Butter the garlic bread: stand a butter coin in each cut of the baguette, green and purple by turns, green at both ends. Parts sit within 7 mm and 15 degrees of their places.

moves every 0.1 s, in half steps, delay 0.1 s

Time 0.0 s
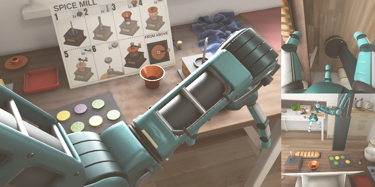C545 R542614341510600500487501401148t500416653i573542653m427542653e481574289

hold
B505500496
B518500487
B534499475
R498502508 B542499469
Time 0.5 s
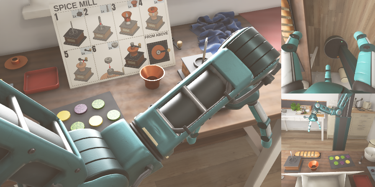C545 R543614342510600500485501401148t500416653i573542653m427542653e480574291

B538499472
B525500482
hold
hold
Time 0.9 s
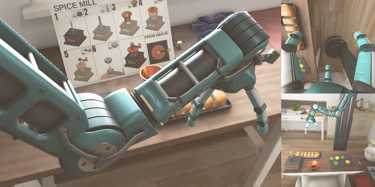C545 R545615352510599498478500402148t500416653i573542653m427542653e480574303

hold
hold
R497502508
hold
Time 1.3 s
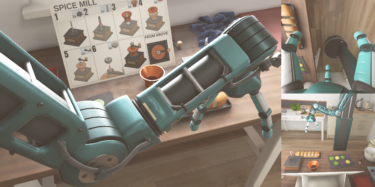C545 R546614348510600499478501402148t500416653i573542653m427542653e480574303

hold
hold
hold
hold
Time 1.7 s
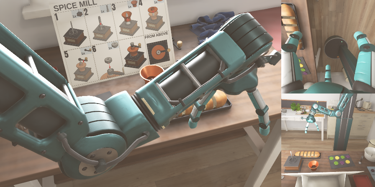C545 R546615350510600499478501402148t500416653i573542653m427542653e480574303

hold
hold
hold
hold
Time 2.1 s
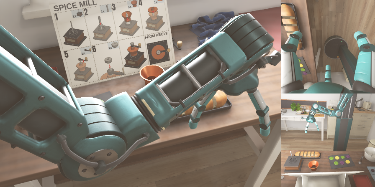C545 R546614350510600499478501402148t500416653i573542653m427542653e480574303

hold
hold
hold
hold
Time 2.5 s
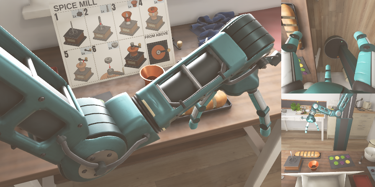C545 R546614349510600499478501402148t500416653i573542653m427542653e480574303

hold
R487500506t500503500i498499500m502499500
R469502510500498500500t500508500i493496500m507496500
R448502515498494500500t500512500i490494500m510494500
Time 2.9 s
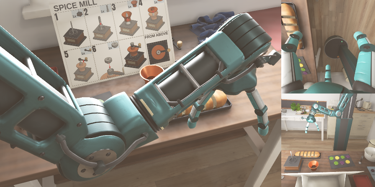C545 R544615350510600499478501402148t500418653i572541653m428541653e479574303

R430504522498488498500t500510500i490494500m510494500
R415504528498484498500t500508500i491495500m509495500
R401504532498482498500t500505500i491495500m509495500
R397504532496482499500t500505500i491495500m509495500
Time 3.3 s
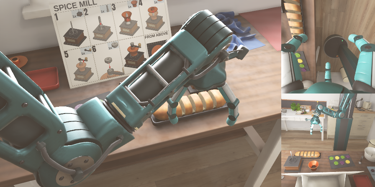C545 R529615355511599498487500401121t500430653i559534653m441534653e471577302

R395504533496482499500t500506500i491495500m509495500
R394504535498482500500t500507500i491495500m509495500
R394504535498482500500t500508500i490494500m510494500
R394506535498480498500t500508500i490494500m510494500
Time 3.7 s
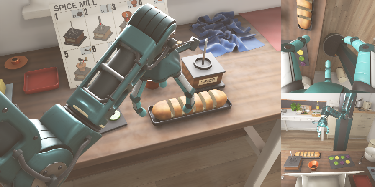C545 R508616362513599497500497400100t500438653i549528653m451528653e461580299

R394506535498480498500t500508500i490494498m510494498
R394504535498480500500t500508500i490494493m510494493
R393504533496482501500t500508500i491495491m509495491
R396504535496482501500t500510499i495497493m505497493
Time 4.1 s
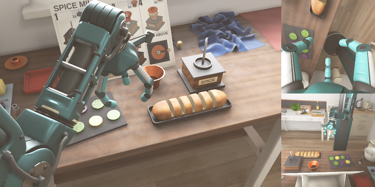C545 R486617369515599497514495401073t500448653i536521649m464521649e454581296

R396504535498482500500t500512493i498499496m502499496
R400504534498482500500i500500499m500500499
R403504531498482498500t500506500i493496497m507496497
R415504528498484498500t500499500i500500499m500500499
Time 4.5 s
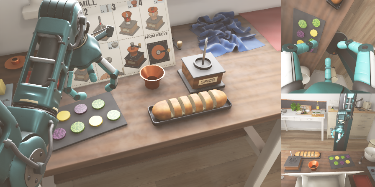C545 R465618376516599497526492404059t500461647i532519643m468519643e452580298

R426504522498488500500t500503497i499499499m501499499
R442502518500492502500t500508495i495497498m505497498
R456502514500494502500t500502496i502501501m498501501
R471500510t500499498
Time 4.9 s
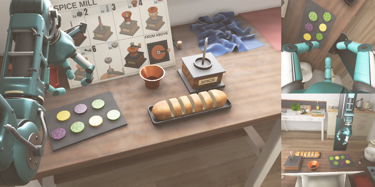C545 R451618380517598497533491406050t500466645i528516641m472516641e449580302

R483500506
R492500503
hold
hold
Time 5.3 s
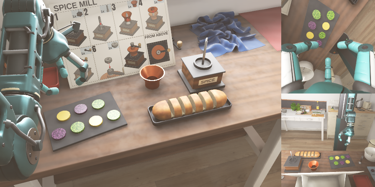C545 R447619381517599497534491406057t500463643i532518643m468518643e449580303

hold
R500506498e500508500
R500520500e500520500
R500534500e500534500
R500546500e500542500
R500556500e499546496
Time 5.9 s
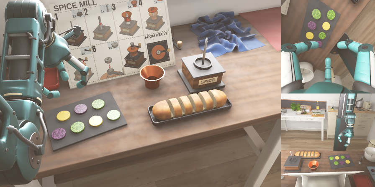C545 R447622381517599497534491406057t500463643i532518643m468518643e449583303

R500554500e500546498
R500550500e500546498
R500544500e500546500
R500542500e500546500
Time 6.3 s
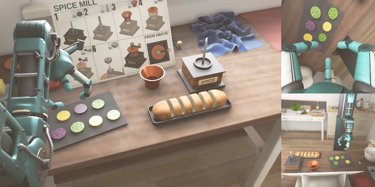C545 R447633381517599497534491406057t500463643i532518643m468518643e449593303

R500544500e500546500
R500544500e500544500
R500544500e500544500
R500542500e500544500
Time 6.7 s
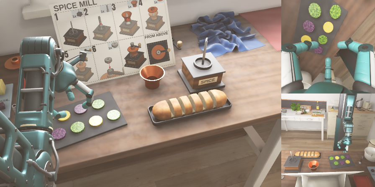C545 R447643381517599497534491406057t500463643i532518643m468518643e449602303

R500544500e500544500
R500540500e500544502
R500530500e499542504
R500514500e499526504
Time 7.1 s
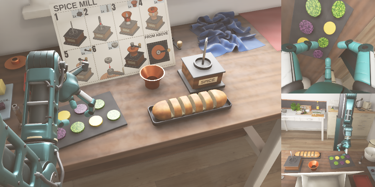C545 R447651381517599497534491406057t500463643i532518643m468518643e449611303

R500504500
hold
hold
hold
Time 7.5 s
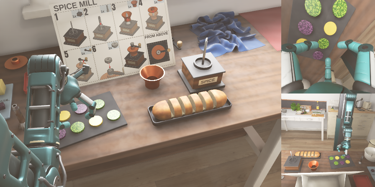C545 R447653381517599497534491406057t500463643i532518643m468518643e449614303

R502512500
R506522501
R510530501500500498500
R510534501
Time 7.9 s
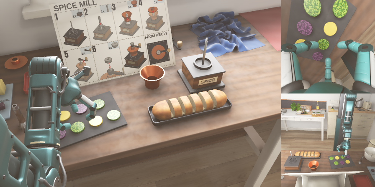C545 R448655381517599497534491406057t500463643i532518643m468518643e449614303

R506536499
R504534499
R502528500
R502522500
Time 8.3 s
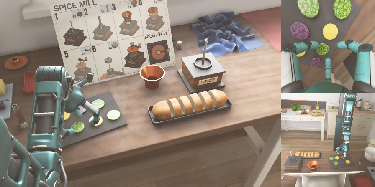C545 R449662381518598497534491406057t500463643i532518643m468518643e449615302

R500516500
R500512500t500502497i498499496m502499496
R500508500t500506493i496498493m504498493
R500506500i496498494m504498494
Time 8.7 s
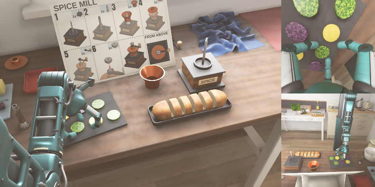C545 R450666381518598497534491406056t500463643i531518642m469518642e449615301

R500506498t500503496i497498497m503498497
hold
R500502500t500501502i497498499m503498499
Rt500506501i489494494m511494494
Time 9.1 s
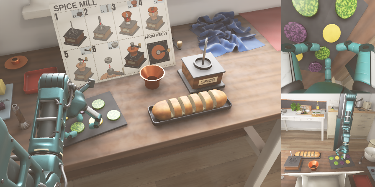C545 R450667381518598497534491406047t500468637i527516637m472516637e449615301

Rt500513498i483490489m518490489
R500502500i486492491
R500502500t500511495i494497498m515491492
R500498500t500509493i503502505m512493495
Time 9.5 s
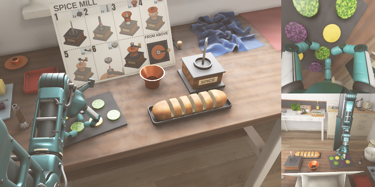C545 R450666381518598498534492406037t500467640i513508628m473516636e449615301

R500490500t500507494i507504507m509494497
R504474501502498498500t500506495i508504505m506496498
R510456503505498493500t500505497i506504503m505497499
R525444505510496484500t500504498i505503502m505497498
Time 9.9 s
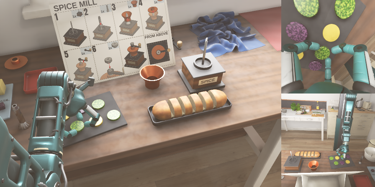C545 R450664382518598498535492407040t500467638i517510634m473516637e449615301

R542438508515496476500m505496498
R562438512518494469500t500505498i500500499m507495497
R579442515519494465500t500506497i498499498m508495496
R591450518517494463500i497498498m508494496
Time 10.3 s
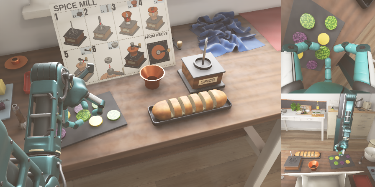C545 R458652383532594508537495407044t500467638i522512635m472516638e449615299

R600456521517494463500m508494496
R606462522515494464500m508494496
R608468522513496464500m508494496
R608472524510496466500
